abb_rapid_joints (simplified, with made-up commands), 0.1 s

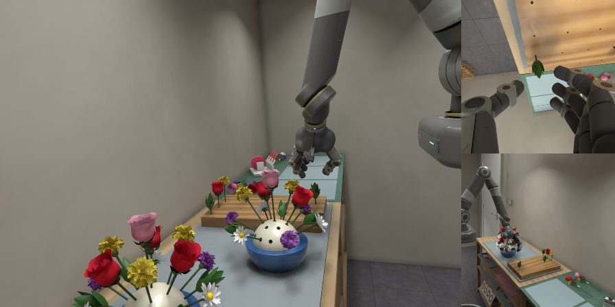R joints -28 30 -36 139 -73 22 63, 431 -192 193, 10 -57 -81, 98 -6 16, 47, tips 0 -36 176, 30 33 178, 0 34 178, -30 33 178. Torso joints 864. Base. Camera 321 837 426, 35 -92 -16, -94 -34 -9
MoveAbsJ [-28.0,30.0,-35.6,139.0,-73.4,22.3,63.4], v10, fine, tool0;
g_MoveTo 46.6;
Set_thumb [0.0,-35.9,175.9];
Set_index [30.3,33.3,177.9];
Set_middle [0.0,34.1,178.5];
Set_ring [-30.3,33.5,178.1];
Set_torso [864.1];
Set_base [0.0,0.0,0.0];

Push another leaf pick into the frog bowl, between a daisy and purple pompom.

MoveAbsJ [-20.1,36.4,-35.7,134.7,-74.3,17.0,58.1], v400, fine, tool0;
g_MoveTo 46.8;
Set_thumb [0.0,-36.4,176.0];
Set_index [30.3,33.7,178.0];
Set_middle [0.0,34.7,178.0];
Set_ring [-30.3,33.9,178.2];
